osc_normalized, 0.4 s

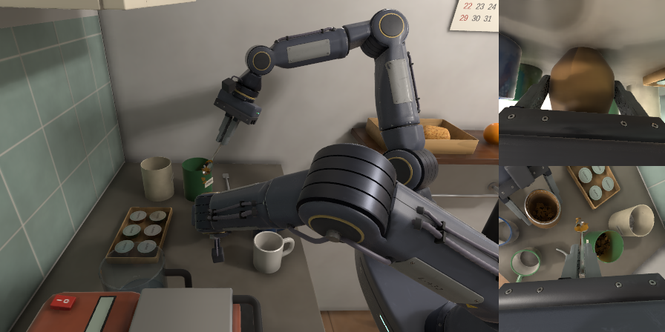R 513 -325 227, 41 12 -91, 81 -50 30, 7. L 521 -215 50, 0 -76 -65, 100 0 0, 90. Camera 479 435 563, -5 -88 -48, -100 3 3

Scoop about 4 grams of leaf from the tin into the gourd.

[0.075, -0.149, 0.021, 0.212, 0.060, -0.406, 0.99, 0.000, 0.000, 0.000, 0.000, 0.000, 0.000, -0.50]
